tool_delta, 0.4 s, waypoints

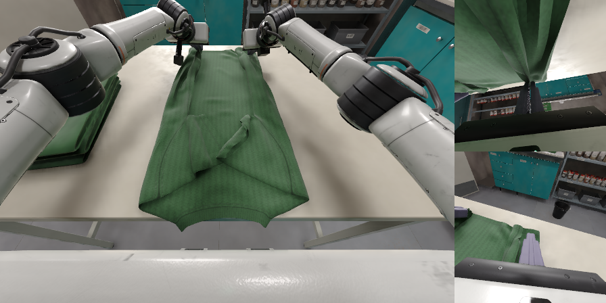R 93 304 702, -15 59 79, 98 0 19, 0. L -111 290 709, 9 58 81, -99 0 11, 4. Base. Head 0 55. Camera 1125, 0 82 58, 100 0 0

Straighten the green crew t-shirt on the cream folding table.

R499500501500499500500 L504496505500500500496 B500500500
